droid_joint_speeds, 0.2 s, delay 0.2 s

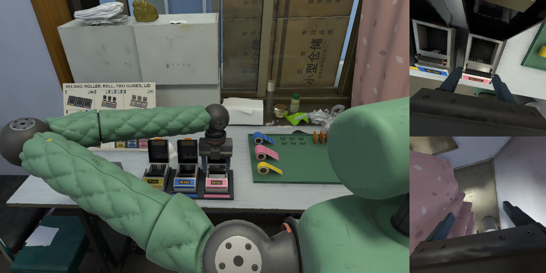R joints -29 128 28 93 122 -82 20, 755 -519 277, 0 0 -100, 0 -100 0, 110. L joints 124 67 -121 137 98 -81 65, 527 296 88, 0 0 -100, -1 -100 0, 69. Torso joints 456. Base. Camera -219 264 726, 83 8 -56, 6 -100 -4

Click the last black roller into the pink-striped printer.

[0.00, 0.00, 0.00, 0.00, 0.00, 0.00, 0.00, 0.00, -0.01, -0.01, 0.00, -0.01, -0.01, 0.01, 0.00, 0.46, 0.000, 0.000, 0.000, 0.00]
